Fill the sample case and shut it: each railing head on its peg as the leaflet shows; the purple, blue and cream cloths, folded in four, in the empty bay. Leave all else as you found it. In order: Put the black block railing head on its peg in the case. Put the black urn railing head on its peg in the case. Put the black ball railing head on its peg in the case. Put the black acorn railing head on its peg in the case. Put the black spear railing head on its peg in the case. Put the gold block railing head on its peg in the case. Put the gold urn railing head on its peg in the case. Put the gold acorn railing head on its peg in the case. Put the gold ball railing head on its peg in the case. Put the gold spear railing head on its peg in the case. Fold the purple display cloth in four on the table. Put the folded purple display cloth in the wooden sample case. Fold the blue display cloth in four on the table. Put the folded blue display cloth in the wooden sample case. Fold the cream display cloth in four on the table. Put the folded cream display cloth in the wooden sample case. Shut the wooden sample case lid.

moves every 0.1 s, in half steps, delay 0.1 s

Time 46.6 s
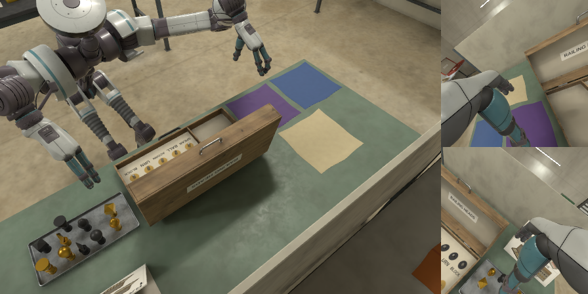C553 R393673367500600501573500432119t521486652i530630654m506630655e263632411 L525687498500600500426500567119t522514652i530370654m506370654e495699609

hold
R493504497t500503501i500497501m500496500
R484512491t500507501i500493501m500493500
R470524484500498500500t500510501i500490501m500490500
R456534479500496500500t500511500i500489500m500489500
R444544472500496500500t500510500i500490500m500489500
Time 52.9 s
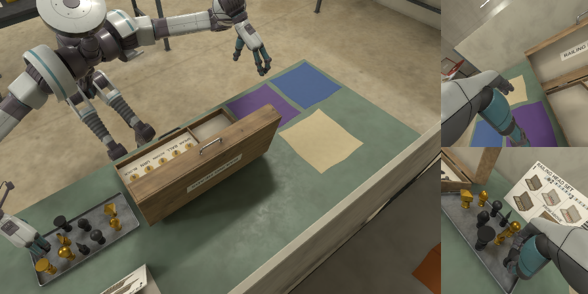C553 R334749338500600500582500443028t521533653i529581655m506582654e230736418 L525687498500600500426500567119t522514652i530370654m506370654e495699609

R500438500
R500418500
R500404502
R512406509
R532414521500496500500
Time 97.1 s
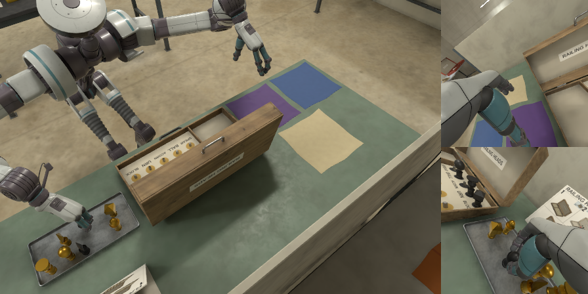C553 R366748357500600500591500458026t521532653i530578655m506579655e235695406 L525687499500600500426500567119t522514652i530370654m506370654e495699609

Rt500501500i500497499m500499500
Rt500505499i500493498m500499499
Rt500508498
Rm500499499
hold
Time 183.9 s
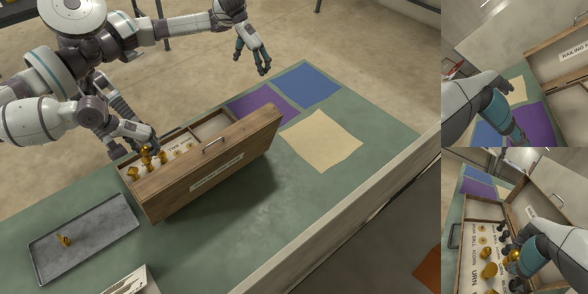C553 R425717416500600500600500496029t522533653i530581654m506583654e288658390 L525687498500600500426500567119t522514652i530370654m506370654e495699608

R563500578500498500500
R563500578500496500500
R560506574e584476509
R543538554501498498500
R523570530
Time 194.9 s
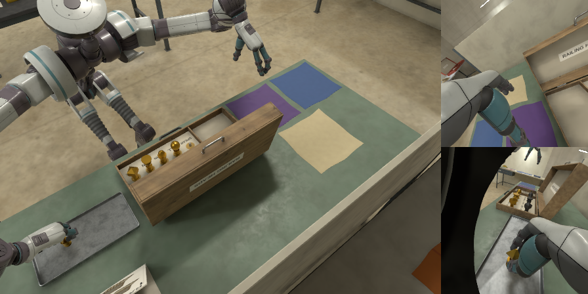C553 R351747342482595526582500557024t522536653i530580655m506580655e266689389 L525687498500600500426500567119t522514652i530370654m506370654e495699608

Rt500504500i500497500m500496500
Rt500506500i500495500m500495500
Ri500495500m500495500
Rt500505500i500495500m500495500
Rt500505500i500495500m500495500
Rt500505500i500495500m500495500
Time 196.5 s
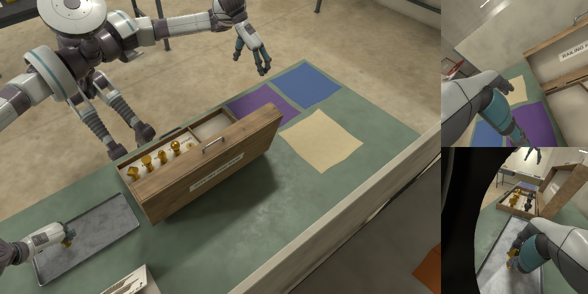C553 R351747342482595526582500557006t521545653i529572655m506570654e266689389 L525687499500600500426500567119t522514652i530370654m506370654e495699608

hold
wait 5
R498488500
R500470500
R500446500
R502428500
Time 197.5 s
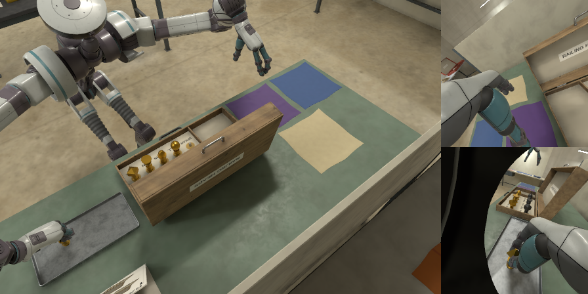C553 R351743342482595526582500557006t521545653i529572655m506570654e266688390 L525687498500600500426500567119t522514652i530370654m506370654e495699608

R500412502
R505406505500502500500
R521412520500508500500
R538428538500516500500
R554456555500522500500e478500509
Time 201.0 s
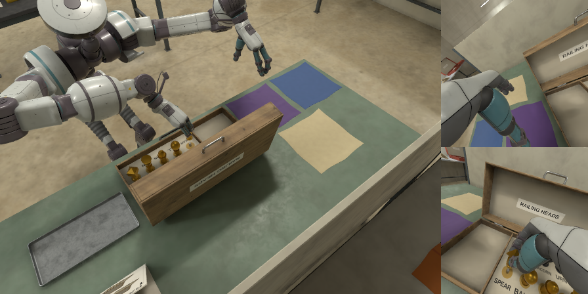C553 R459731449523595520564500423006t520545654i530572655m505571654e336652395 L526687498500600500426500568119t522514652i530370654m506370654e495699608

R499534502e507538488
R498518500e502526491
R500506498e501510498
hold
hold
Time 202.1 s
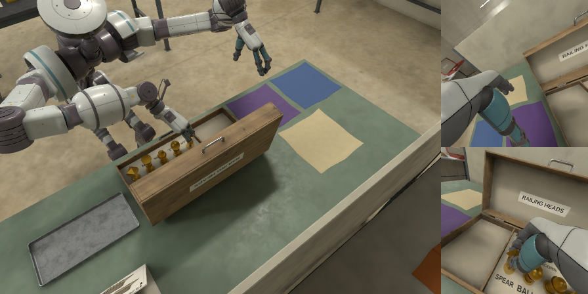C553 R458738450523595521565502424006t520545654i530572655m505571654e338660392 L525687498500600500426500567119t522514652i530370654m506370654e495699608

R498502500502500501500
R500506500
R500510500
R500512500
R500514500
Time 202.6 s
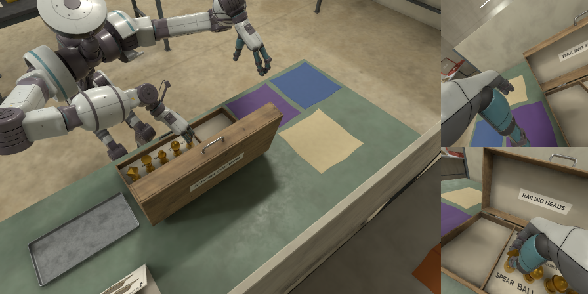C553 R458739450522595524564504424006t521545653i530572655m505571654e337661392 L525687499500600500426500567119t522514652i530370654m506370654e495699608

R500514500
R500514500
R500514500
R500510500
R498506500
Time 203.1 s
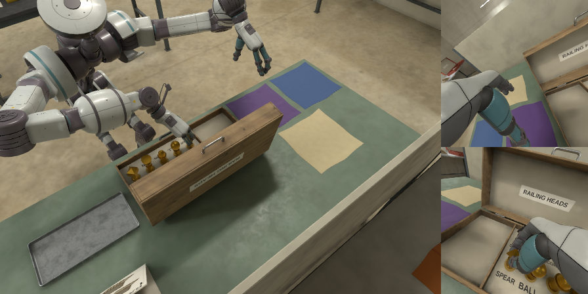C553 R458744450522595524565504424006t521545653i530572655m505570654e338662392 L525687498500600500426500567119t522514652i530370654m506370654e495699608

hold
R500500500
hold
hold
R500502500t502510497i500492497
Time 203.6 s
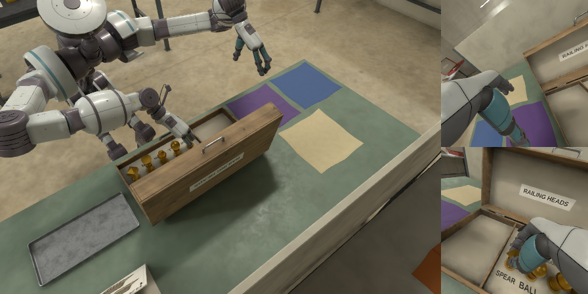C553 R458744450522595524564504424006t521545653i530572655m505570654e338663392 L525687499500600500426500567119t522514652i530370654m506370654e495699608

Rt501504499i500497499m500499500
Rt500499500i500501500m500501500
hold
Ri500501500m500502500
Rt500499500i500501500
Rt500497500i500503500m500503500
Rt500493500i500507500m500507500
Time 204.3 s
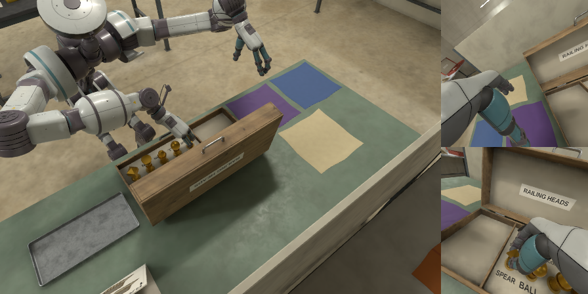C553 R458745450522595524564504424011t521542653i530574655m505572654e338663392 L525687499500600500426500567119t522514652i530370654m506370654e495699608

Rt501491500i500509500m500510500
Rt501490500i500510500m500511500
Rt501490500i500510500m500511500
Rt500489500i500511500m500511500
Rt500489500i500510500m501511501
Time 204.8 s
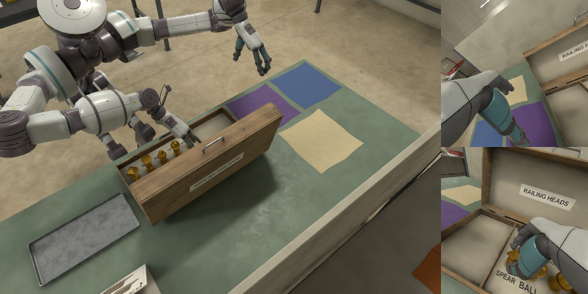C553 R458745450522595524564504424037t522529653i530587655m505587654e338663392 L525687499500600500426500567119t522514652i530370654m506370654e495699608

Rm501508500
hold
hold
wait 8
R500498500
R500488500
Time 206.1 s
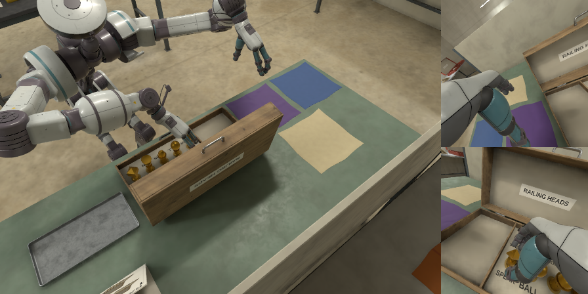C553 R458745450522595524564504424056t521520653i530596655m506596654e338663392 L525687498500600500426500567119t522514652i530370654m506370654e495699608

R500474500
R500456500e491482504
R500440500e487476505
R496428499499500502500e483466508
R488418494497500503500
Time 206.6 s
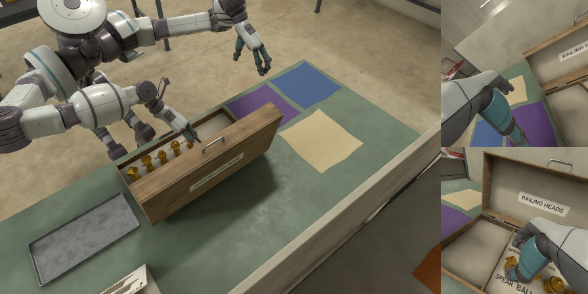C553 R458734450522595524564504424056t521520653i530596655m506596654e336659392 L525686498500600500426500567119t522514652i530370654m506370654e495699608

R471422488490498509500
R455430482483496514500
R446442478480494519500e465450516
R441450477480494519500e464460514
R448460477481494517500
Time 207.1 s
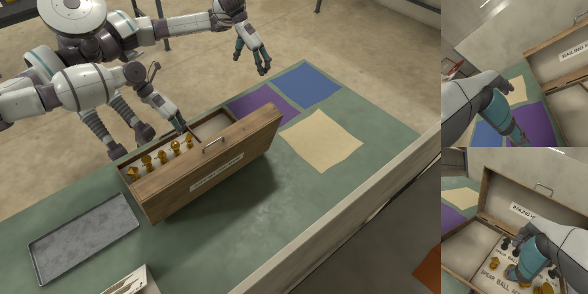C553 R447715445511599512567502425056t521520653i530596655m506597654e328645396 L525686499500600500426500567119t522514652i530370654m506370654e495699608

R457468481483496514500
R468478487486496511500
R480484492492498508500
R490494494
R497498497499500502500
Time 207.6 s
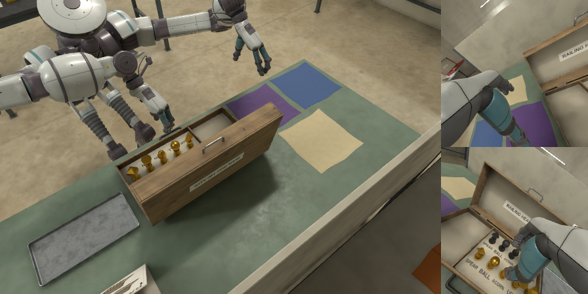C553 R438708441501600500569499427056t521520653i530596655m506597654e321638399 L525686499500600500426500567119t522514652i530370654m506370654e495699608

hold
hold
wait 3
R498500499 B500501500
B500502500
R498500499 B500502499
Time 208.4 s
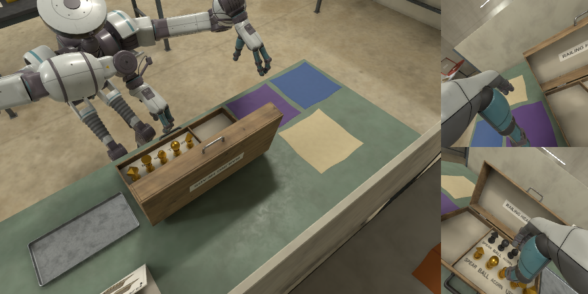C553 R437708440500600500569500428056t521520653i530596655m506597654e321638399 L525687499500600500426500567119t522514652i530370654m506370654e495699608

R498500499 B500503499
R497500495 B501503500
R497500495 B501503500
R495500497 B500504499
R493500496 B500504499
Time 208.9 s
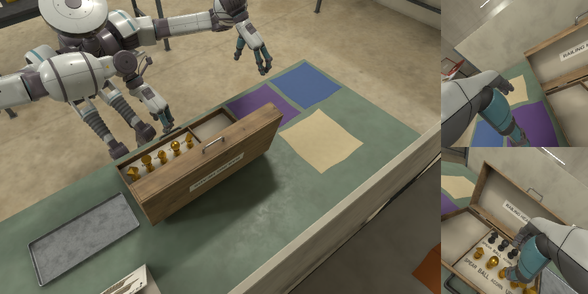C553 R438708440501600500569500427056t521520653i530596655m506597654e320638400 L527686499500600500426500568119t522514652i530370654m506370654e496699609

R493500496 B500505499
R495500495 B501505499
R495502495 B501505499
R494502493500498500500 B501506499
R492500492e488512493 B500506499
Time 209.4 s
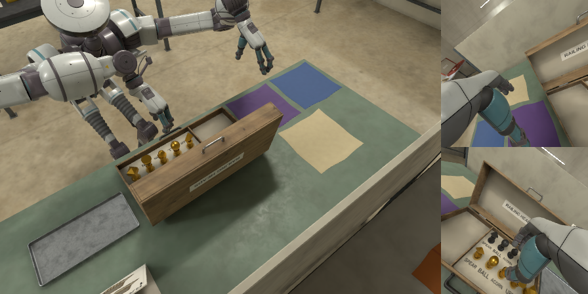C553 R437708440501600500569500427056t521520653i530596655m506597654e319638401 L528686500500600500427500568119t522514652i530370654m506370654e498699610

R492498494 B500507499
R490500494 B501507499
R492500492 B501508498
R492500492 B501508498
R490500492 B501508498
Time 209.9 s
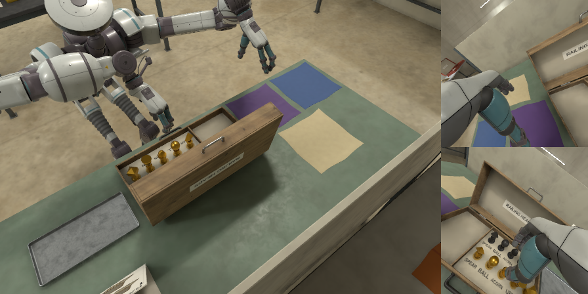C553 R437708440501600500569499427056t521520653i530596655m506597654e318640402 L531686502500600500427500568119t522514652i530370654m506370654e502699612

R488500491 B501508499
R487500489500498500500 B501509499
R489500490 B501510498
R489500490 B501510498
R489500490 B501510498
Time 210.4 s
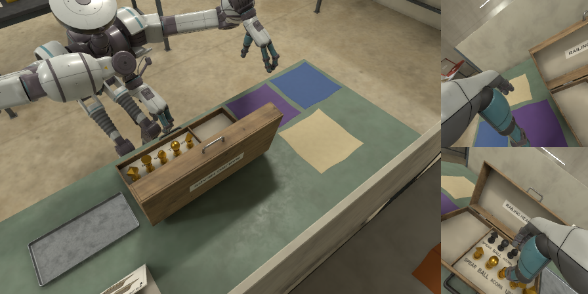C553 R437708440501600500569499428056t521520653i530596655m506597654e316642405 L534686503500600500427500569119t522514652i530370654m506370654e505699614

R487500489 B501511498
R485500489 B501511498
R487500489500498502500 B501511498
R487498487e482512494 B501512498
R485498487 B501512497
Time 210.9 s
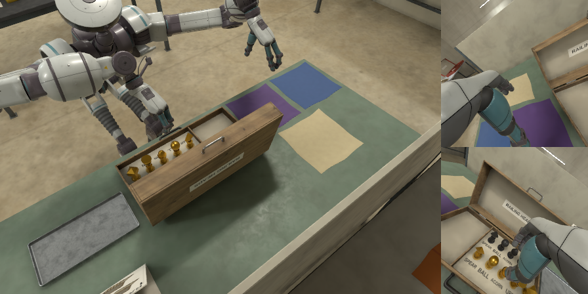C553 R437708440500600500569500428056t521520653i530596655m506597654e315643408 L538686506500600500428500569119t522514652i530370654m506370654e510699616

R485500487 B501512497
R485502487 B501512498
R485500487500498500500 B501513498
R485500487 B502514497
R484500485 B502514497
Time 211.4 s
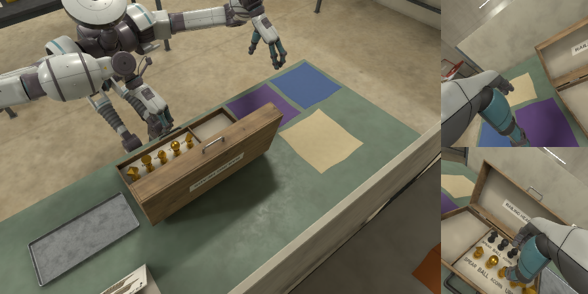C553 R437708440500600500569500428056t521520653i530596655m506597654e313646412 L542687508500600500428500570119t522514652i530370654m506370654e516699619

R484500485 B501514498
R482500486 B501514498
R480498486500498500500 B501514497
R482498484e475518498 B502514497
R483500481 B502515497
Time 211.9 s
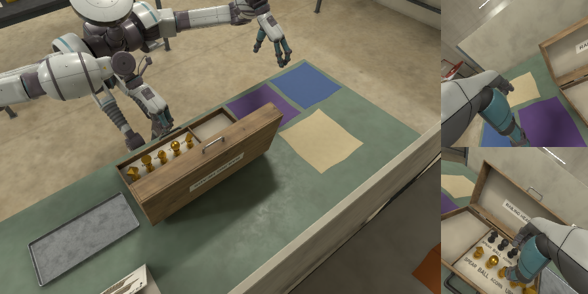C553 R437708440500600500569500428056t521520653i530596655m506597654e310648417 L548686511500600500429500571119t522514652i530370654m506370654e522699623

R484502483 B502515497
R482500486500498500500 B501516497
R480500484 B501516497
R480500484 B501516497
R479500482 B502516497
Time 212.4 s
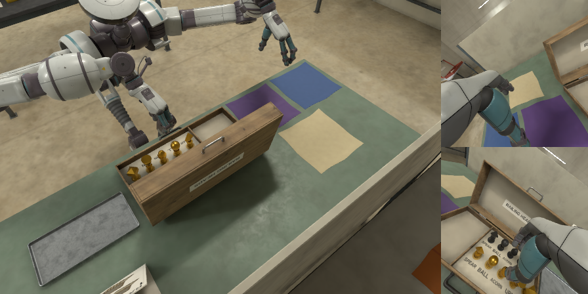C553 R437708440500600500569500428056t521520653i530596655m506597654e308652422 L553686514500600500430500571119t522514652i530370654m506370654e529699626

R481502482 B502516497
R481500482500498500500 B502516497
R479498482 B502516497
R478498485 B502517497
R479500482e473520500 B501517497
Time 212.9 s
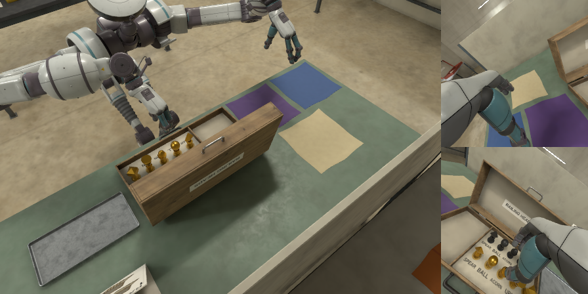C553 R437708440500600500569500428056t521520653i530596655m506597654e306656429 L560687517500600500431500572119t522514652i530370654m506370654e536699629

R481500482498498500500e475522500 B501517497
R479500482 B502517497
R477500483500498500500 B502518496
R479502480 B502518496
R479500482 B502518497
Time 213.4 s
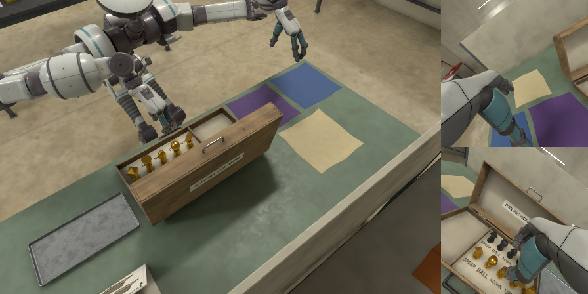C553 R436708440500600500569500428056t521520653i530596655m506597654e304661436 L566686521500600500432500573119t522514652i530370654m506370654e544699633

R479500482 B502517497
R479500480500498500500 B502517497
R477500481 B502518496
R477500481 B501518496
R479498482 B501518496
